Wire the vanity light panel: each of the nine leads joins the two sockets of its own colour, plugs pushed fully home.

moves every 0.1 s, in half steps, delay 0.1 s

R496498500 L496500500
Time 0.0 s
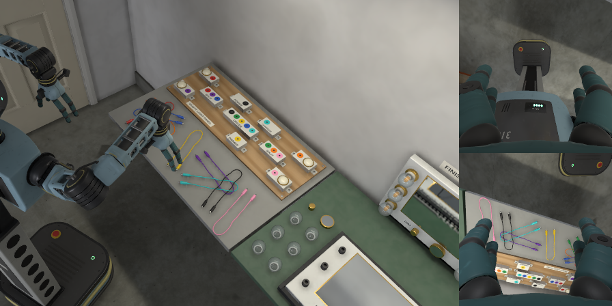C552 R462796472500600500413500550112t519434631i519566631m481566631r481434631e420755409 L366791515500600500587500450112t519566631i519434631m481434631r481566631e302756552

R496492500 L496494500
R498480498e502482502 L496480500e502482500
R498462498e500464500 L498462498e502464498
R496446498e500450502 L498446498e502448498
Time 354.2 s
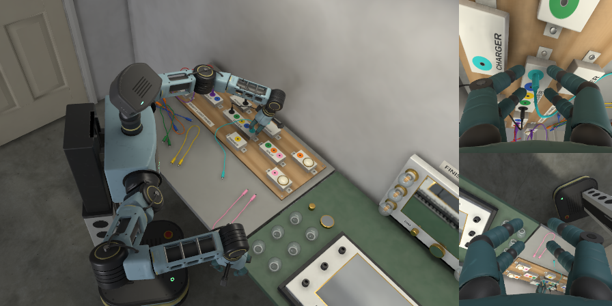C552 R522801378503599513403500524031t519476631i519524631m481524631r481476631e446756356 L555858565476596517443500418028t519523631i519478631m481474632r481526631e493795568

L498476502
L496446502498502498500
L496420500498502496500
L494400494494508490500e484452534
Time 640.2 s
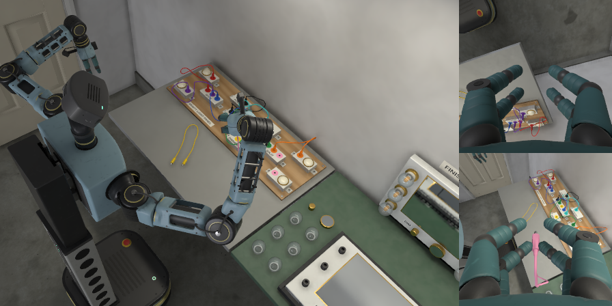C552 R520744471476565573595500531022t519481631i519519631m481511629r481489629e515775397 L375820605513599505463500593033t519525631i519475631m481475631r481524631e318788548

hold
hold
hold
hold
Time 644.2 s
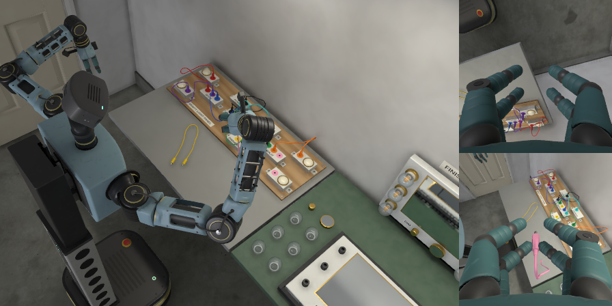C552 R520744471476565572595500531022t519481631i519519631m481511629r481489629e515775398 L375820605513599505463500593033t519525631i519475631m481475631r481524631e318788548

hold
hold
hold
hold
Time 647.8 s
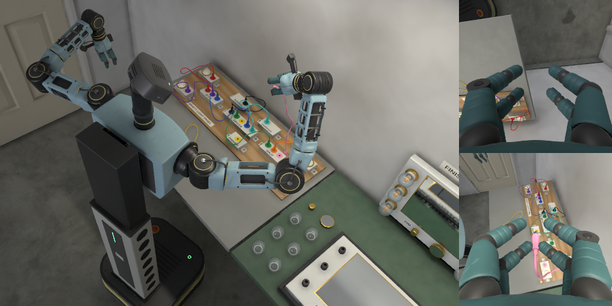C552 R556744514462565566587501549022t519481631i519519631m481511629r481489629e565775441 L388820618512599508446500584033t519525631i519475631m481475631r481524631e343788551

hold
hold
hold
hold
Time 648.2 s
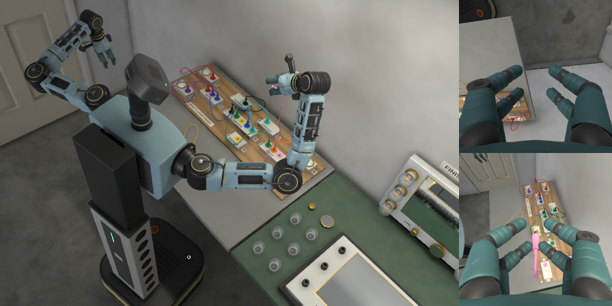C552 R556744514462565566587500549022t519481631i519519631m481511629r481489629e565775441 L388820618512599507446500584033t519525631i519475631m481475631r481524631e343788551

hold
hold
R492500502500502500500
R482502510500504500500
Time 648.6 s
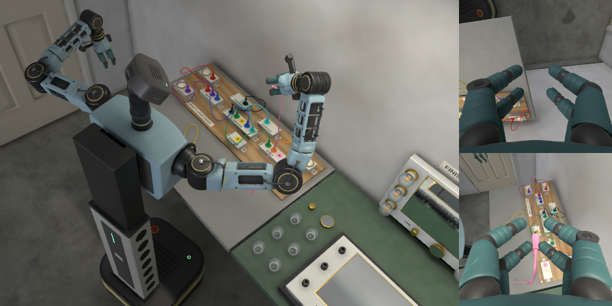C552 R555744514463565566587500549022t519481631i519519631m481511629r481489629e565775441 L387820618512599508446500584033t519525631i519475631m481475631r481524631e343788551

R460502518500506500500
R440500527502510500500
R418500537502514500500
R403500545502518502500
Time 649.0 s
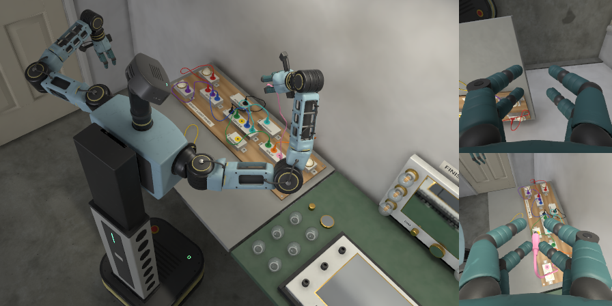C552 R550745517465565568589500546022t519481631i519519631m481511629r481489629e565775442 L388820618512599508446500584033t519525631i519475631m481475631r481524631e343788551

R391502551502520502500
R387502555502520502500
R385502557502520500500
R387502557502520500500
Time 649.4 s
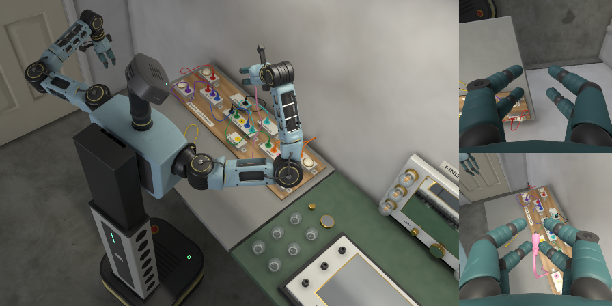C552 R533745526473564572594500535022t519481631i519519631m481511629r481489629e565773447 L388820618512599508446500584033t519525631i519475631m481475631r481524631e343788551

R387504559504520502500
R389504561504520502500e477450570
R391510561502520502500
R395520561500522500500
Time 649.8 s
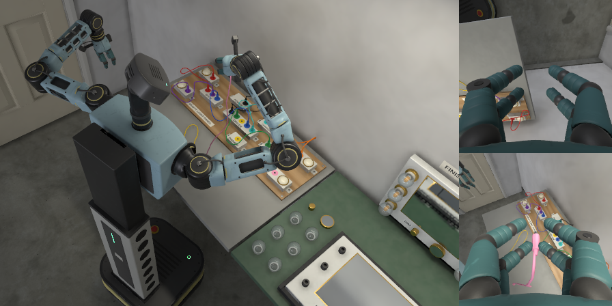C552 R514746537482564575597500523022t519481631i519519631m481511629r481489629e563766459 L387820618512599508446500584033t519525631i519475631m481475631r481524631e343788551

R413546553496524500500
R436572541492524498500
R478594512488522498500
R518602486484520498500
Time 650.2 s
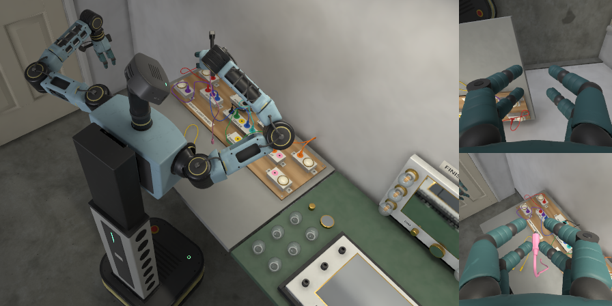C552 R498755547494566575600500508022t519481631i519519631m481511629r481489629e557759472 L387820618512599508446500584033t519525631i519475631m481475631r481524631e343788551

R548596457482518500500
R565586437480516500500
R571572425482512500500
R575562419482510500500e527538406
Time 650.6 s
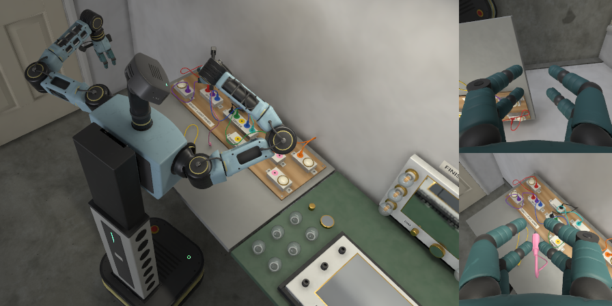C552 R506771541502573568600500497022t519481631i519519631m481511629r481489629e562767463 L388820618512599508446500584033t519525631i519475631m481475631r481524631e343788551

R577554417482510500500
R581552415482510502500
R581550413482510502500
R583550415480510502500
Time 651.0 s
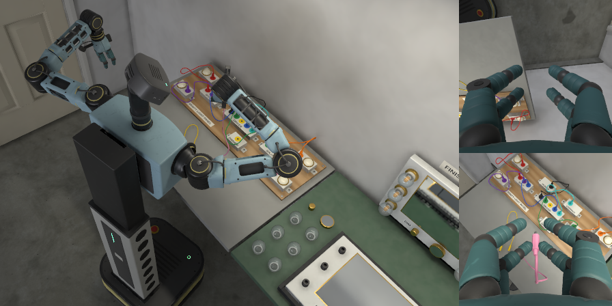C552 R517780529505579561600500492022t519481631i519519631m481511629r481489629e565772449 L387820618512599507446500584033t519525631i519475631m481475631r481524631e343788551

R585554421478510500500
R589558431476510502500
R593566447472510502500
R598572463468512504500
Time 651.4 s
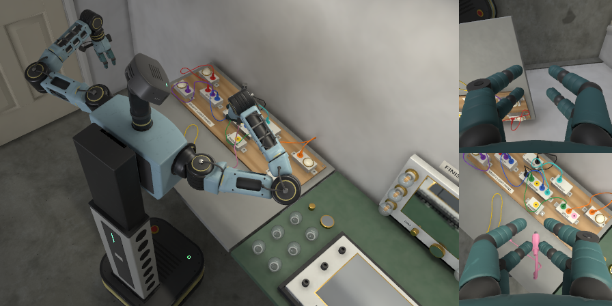C552 R532790515507586551599500487022t519481631i519519631m481511629r481489629e563778429 L387820618512599508446500584033t519525631i519475631m481475631r481524631e343788551

R598580483466512504500
R598584503464512506500
R594588521462510506500
R592588535460510506500e525520578
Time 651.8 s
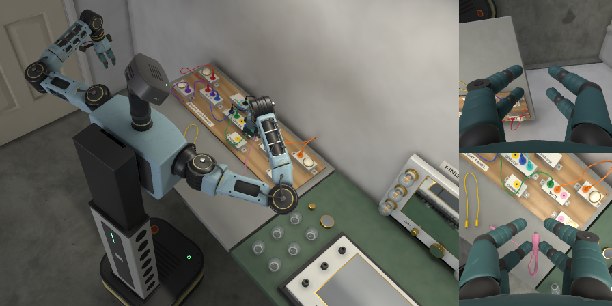C552 R549803511506594534598501480022t519481631i519519631m481511629r481489629e562782424 L388820618512599508446500584033t519525631i519475631m481475631r481524631e343788551

R587590547460510506500
R583588555462508506500
R577588561464506506500
R573588569466506506500
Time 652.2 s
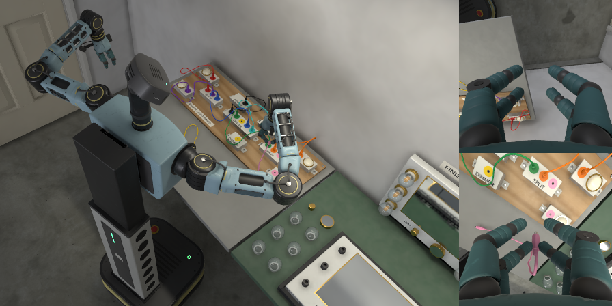C552 R566821519501600508597501474022t519481631i519519631m481511629r481489629e566787443 L388820618512599508446500584033t519525631i519475631m481475631r481524631e343788551

R565588577470504506500
R555586583472502506500
R545586577474500504500
R535586568476500504500
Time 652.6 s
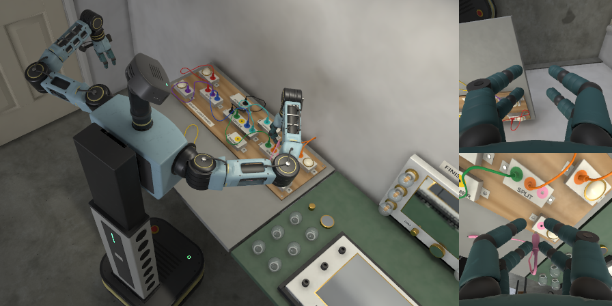C552 R577836531495599488596502472022t519481631i519519631m481511629r481489629e563791466 L388820618512599508446500584033t519525631i519475631m481475631r481524631e343788551

R523582546480500502500
R512572528484500500500
R506552512488498500500
R502534504
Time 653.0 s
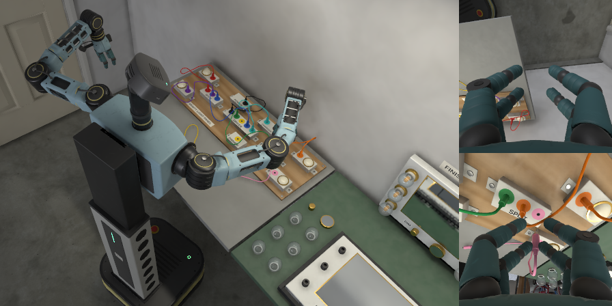C552 R581850539492597476596501471022t519481631i519519631m481511629r481489629e556794482 L387820618512599508446500584033t519525631i519475631m481475631r481524631e343788551

R500516500
hold
hold
R500500498
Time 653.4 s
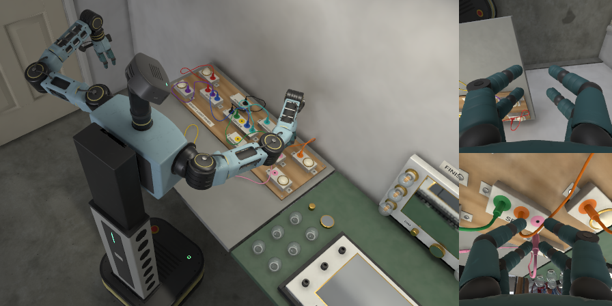C552 R581853539492596474596500472022t519481631i519519631m481511629r481489629e555795483 L387820618512599508446500584033t519525631i519475631m481475631r481524631e343788551

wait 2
R500508498
R502516498
R504522500
R506524500
